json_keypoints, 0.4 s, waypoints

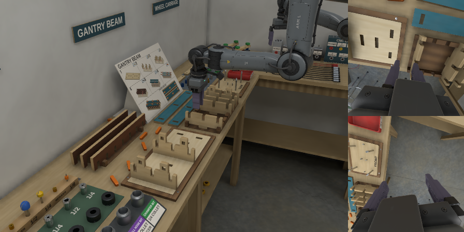R 534 -196 1125, 0 0 -100, -43 -90 0, 94. L 332 417 986, -1 0 -100, 63 -77 -1, 32. Base. Camera -703 1037 1551, 80 -39 -46, -44 -90 -1
{"right": {"points": [533.8, -196.4, 1245.1, 558.5, -145.1, 1125.1, 509.0, -247.8, 1125.2]}, "left": {"points": [333.3, 416.3, 1105.9, 348.8, 396.3, 985.7, 315.5, 436.8, 986.1]}, "base": [0.0, 0.0, 0.000]}

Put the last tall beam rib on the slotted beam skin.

{"right": {"points": [533.8, -196.5, 1245.1, 558.5, -145.2, 1125.1, 509.0, -247.9, 1125.2]}, "left": {"points": [416.8, 303.8, 1115.1, 433.3, 283.4, 995.1, 400.1, 323.9, 995.1]}, "base": [0.0, -0.2, 0.000]}
